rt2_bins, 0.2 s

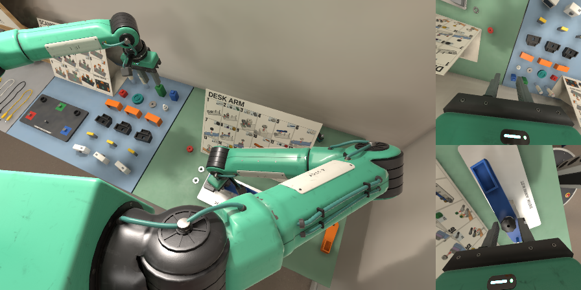R 333 -231 112, 0 0 -100, -83 56 0, 43. L 622 47 321, 0 0 -100, 19 98 0, 37. Base. Camera 89 -326 968, 41 15 -90, 11 -99 -11

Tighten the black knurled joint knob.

0 128 128 128 126 128 128 249 128 128 128 128 128 128 170 128 128 128
